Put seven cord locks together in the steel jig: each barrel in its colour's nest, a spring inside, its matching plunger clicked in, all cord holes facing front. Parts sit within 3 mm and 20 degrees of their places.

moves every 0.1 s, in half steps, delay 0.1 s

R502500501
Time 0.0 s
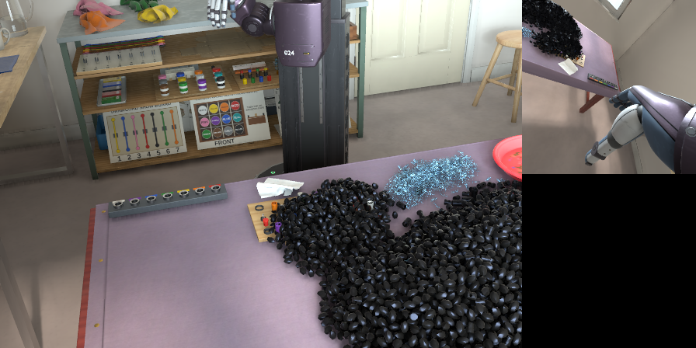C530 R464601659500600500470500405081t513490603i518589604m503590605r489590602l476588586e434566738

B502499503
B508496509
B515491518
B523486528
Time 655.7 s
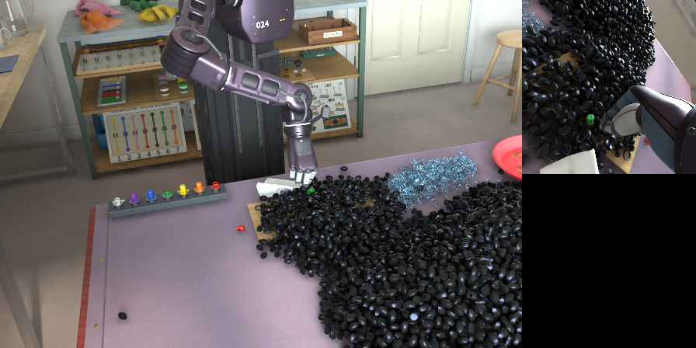C530 R511669536489596524523526406000t513534605i514543606m505537560r492534553l482533548e450588540

hold
hold
hold
hold
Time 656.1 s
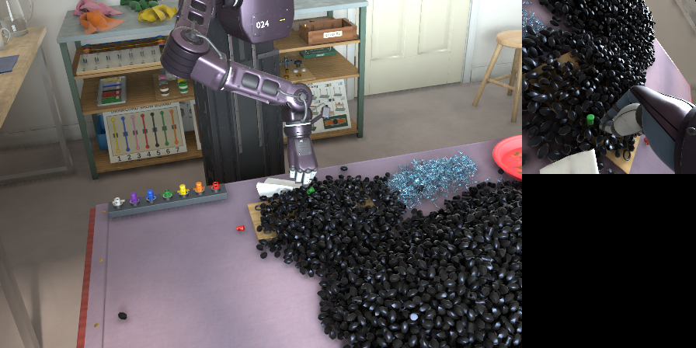C530 R511669536489596524523526406000t513534605i514543606m505537560r492534553l482533548e450588540

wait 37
R504494502500486500500
R506488502502470501500t500500499i499500500l500500501
R505488504503462499500t500495500i499507500m500500501r500500502e493480497
R503494503503460499500t500492500i498511500m500500502l500500502
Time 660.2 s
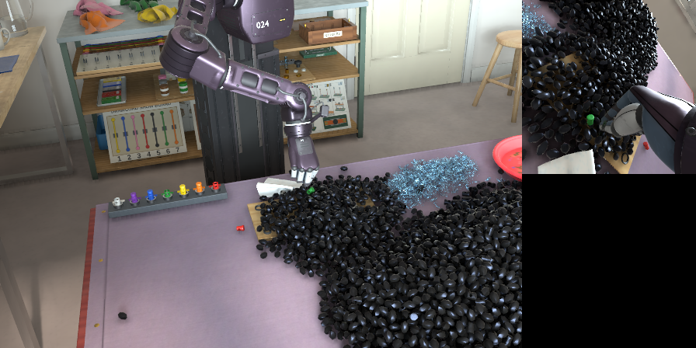C530 R512667536486596524535527410000t512533605i514544606m505537560r492534553l482533548e449586540

R503496503503460499500t500492500
R503496503503460499500i499506500
R505496504503462499500
R505498504503462499500
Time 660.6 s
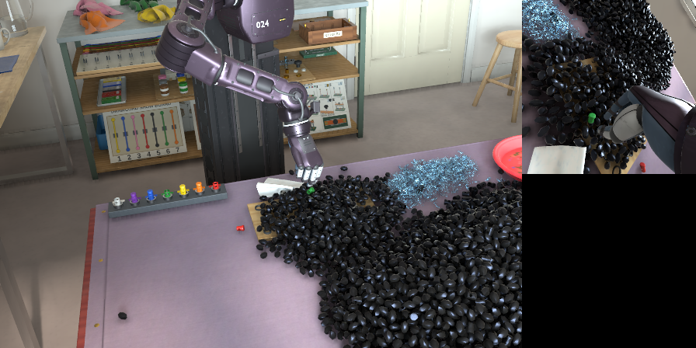C530 R512667536480596520558528424008t512525605i513553605m505537562r492534555l482533550e448584540

R505498504503462499500
R505496504502460501500
R505496504502460501500
R505496504504460500500e508480497
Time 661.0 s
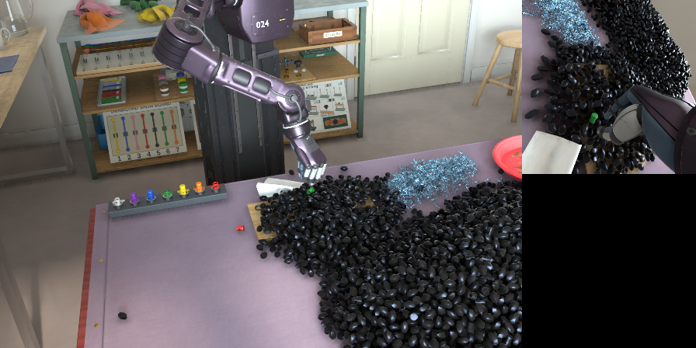C530 R513666536475596516577529443008t513525604i513553605m505537562r492534555l482533550e448582540

R505498504504462500500
R505498504503462499500
R503498503503462499500
R503498503503462499500
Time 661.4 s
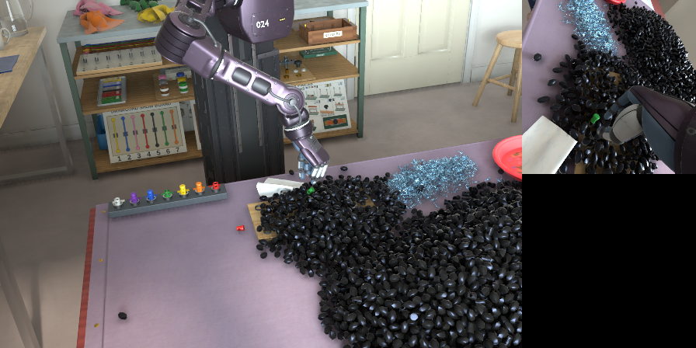C530 R513666537472595511589530467008t513525604i513553605m505537562r492534555l482533550e449579539

R503498503503462499500
R504498506503460499500
R504498506503460499500
R504500506503462499500
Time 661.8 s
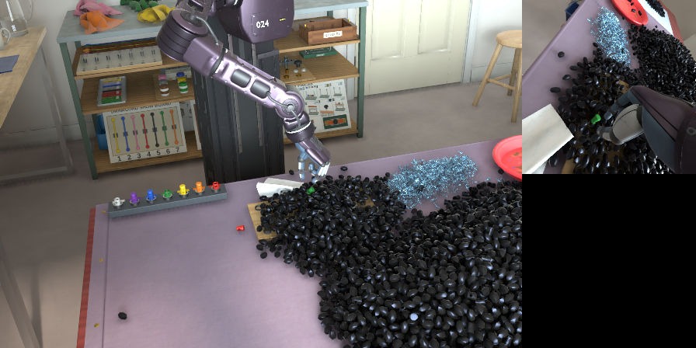C530 R514666537470595504595530497008t513525604i513553605m505537562r492534555l482533550e451578539

R503500503503462499500
R503500503502460501500
R502500505502460501500e511508500
R502500505503460499500
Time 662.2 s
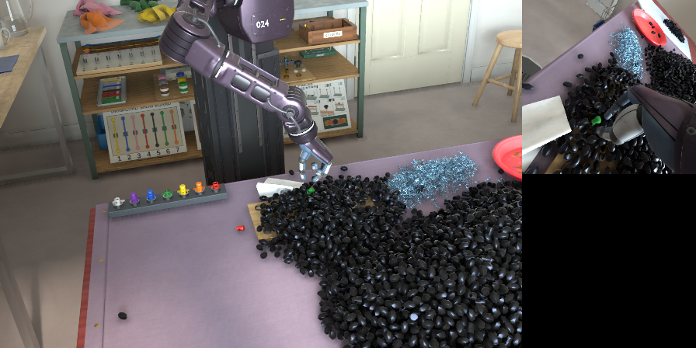C530 R514666537470595498593530523008t513525604i513553605m505537562r492534555l482533550e452580539

R502500505503460499500
R503500503503462499500
R503502503503462499500
R504502506503460499500
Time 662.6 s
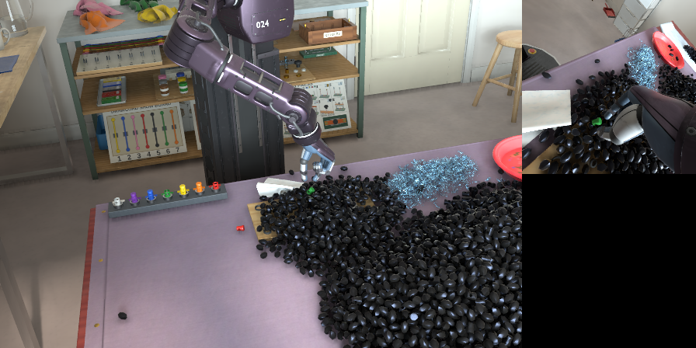C530 R515666537472596492585528545008t513525604i513553605m505537562r492534555l482533550e454583539

R502502505502460501500
R503500503502462501500e519506502
R503502503503462499500
R503502503503462499500
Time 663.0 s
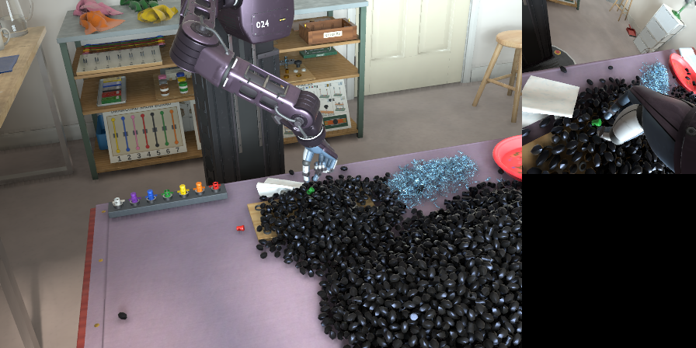C530 R515667538475596487569527567008t513525604i513553605m505537562r492534555l482533550e457585540

R502502505503460499500
R502502505502464501500
R500514504502476501500
R501524503
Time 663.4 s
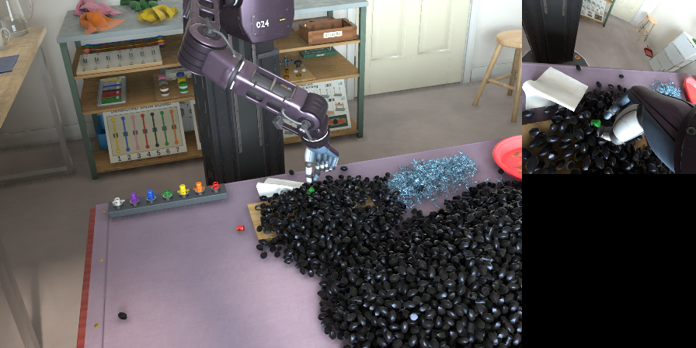C530 R516668538480596483549525583008t513525604i513553605m505537562r492534555l482533550e461588540

R501524503
R499518502
R502514501
R502512501
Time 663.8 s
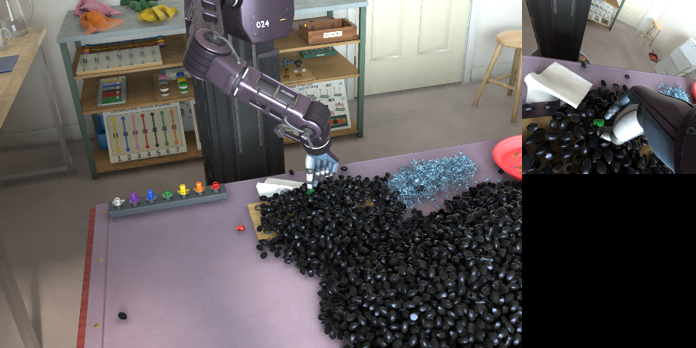C530 R516672538480596483548525584008t513525604i513553605m505537562r492534555l482533550e462591541

R501508503
R499506502e504496500
R499502502e503494499
Ri500501500
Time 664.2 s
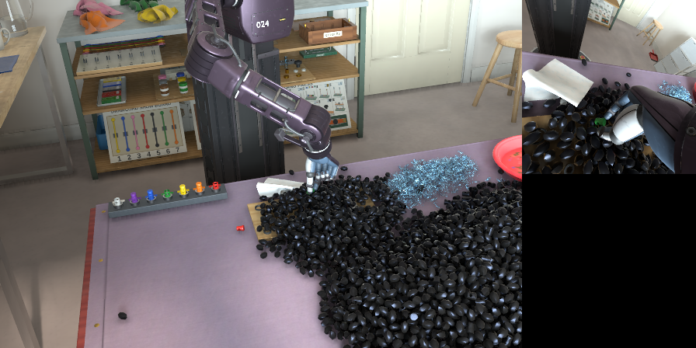C530 R516674538480597483548525584008t513525604i513553605m505537562r492534555l482533550e463591541

hold
hold
R500500504493494506500t500501500
R499500506489490511500t500505500i500495500
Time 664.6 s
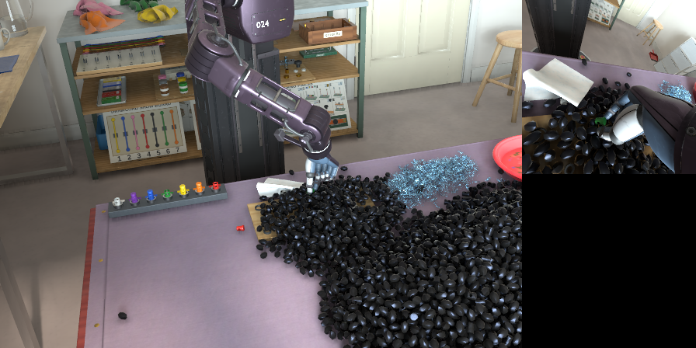C530 R516674538479596481547526584009t513525604i513554605m505537562r492534555l482533550e463591541

R499498506491490507500
Rt500505500i501494500
Rt500501500i500497500
Rt501503499i501495499m500500499r500500499l500500499
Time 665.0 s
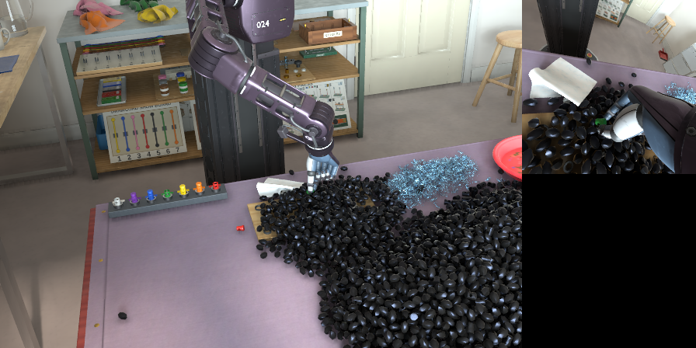C530 R516674538477595477542531585004t512528605i513551606m505537562r492534555l482533550e465590541

R501500503t501504499
Rt500505499m500500498
Ri501495499r500500499l500500499
hold
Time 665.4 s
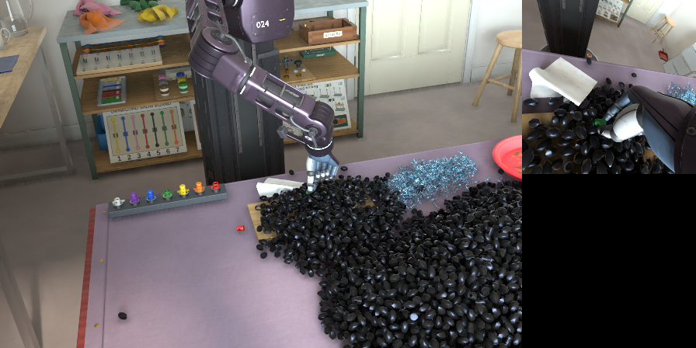C530 R516674539477595477542531585003t513528605i513550606m505537561r492534554l482533549e465590541

hold
hold
hold
hold
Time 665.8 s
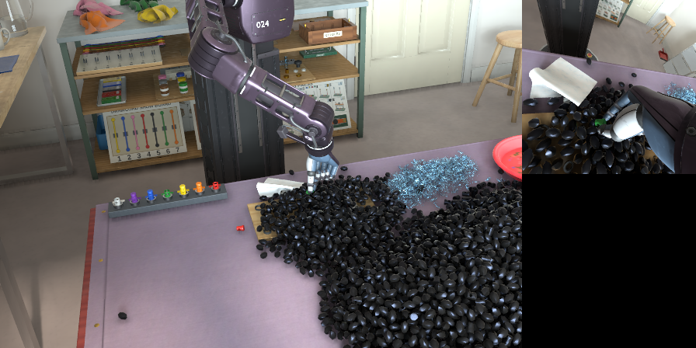C530 R516674539477595477542531585003t512528605i514550606m505537560r492534554l482533548e465590541

hold
hold
hold
hold
hold
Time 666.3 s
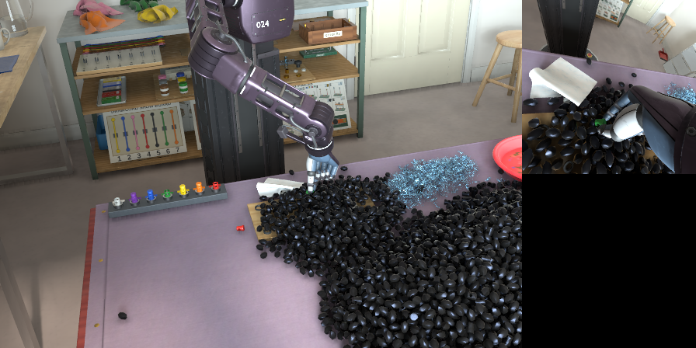C530 R516674539477595477542531585003t512528605i514550606m505537560r492534554l482533548e465590541

hold
hold
hold
hold
hold
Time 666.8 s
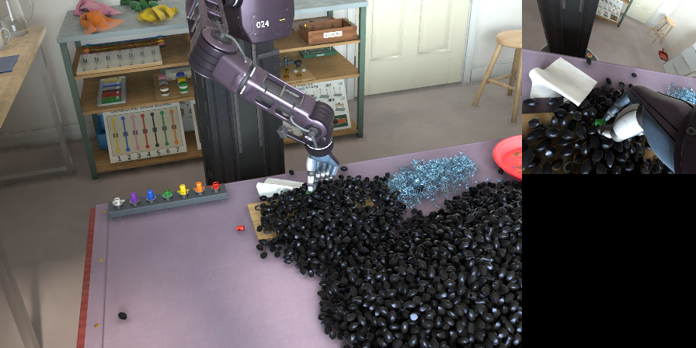C530 R516674539477595477542531585003t512528605i514550606m505537560r492534554l482533548e465590541

hold
hold
hold
hold
hold
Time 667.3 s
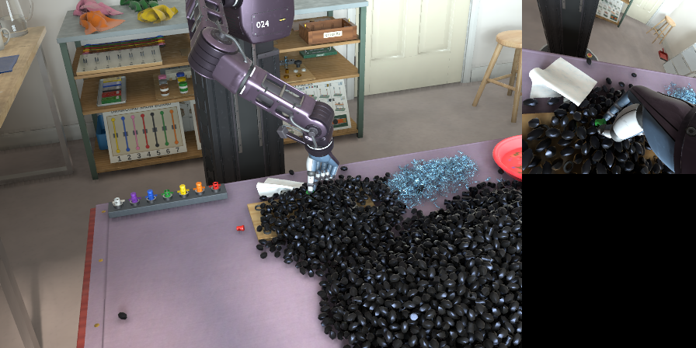C530 R516674539477595477542531585003t512528605i514550606m505537560r492534554l482533548e465590541

hold
hold
hold
hold
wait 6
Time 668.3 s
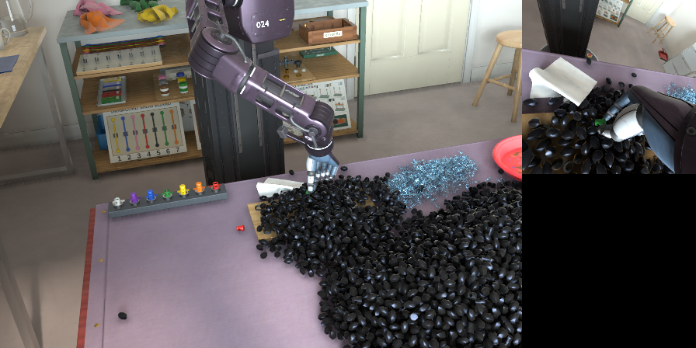C530 R516674539477595477542531585003t512528605i514550606m505537560r492534554l482533548e465590541

hold
hold
hold
hold
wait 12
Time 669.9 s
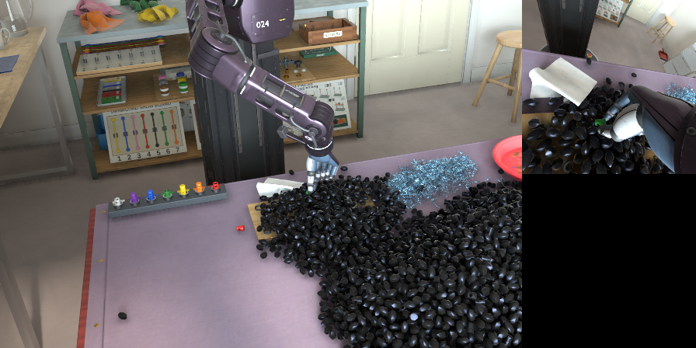C530 R516674539477595477542531585003t512528605i514550606m505537560r492534554l482533548e465590541

R499498502
R499494502
R501488503
R501484503
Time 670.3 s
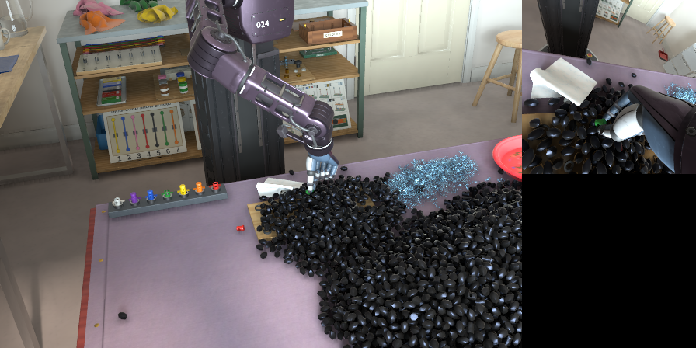C530 R515672539477595477542531585003t512528605i514550606m505537560r492534554l482533548e464589541

R501480503
R499474502499502502500
R497464503497506501500
R490456502494512498500
